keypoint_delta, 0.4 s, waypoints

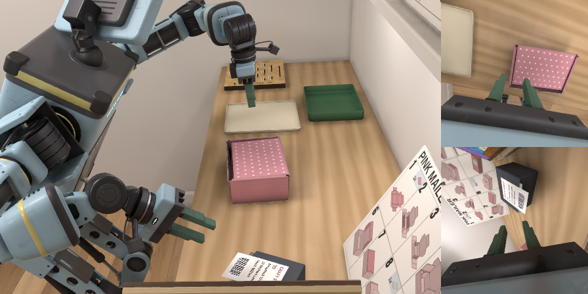R -84 605 763, 81 58 11, -59 80 9, 34. L 43 560 1285, 10 99 -1, -7 0 -100, 36. Base. Camera 764, -4 48 88, 100 8 0

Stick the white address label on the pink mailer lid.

R463509455498501515506495497 L500500500502499501502499501 B500500500
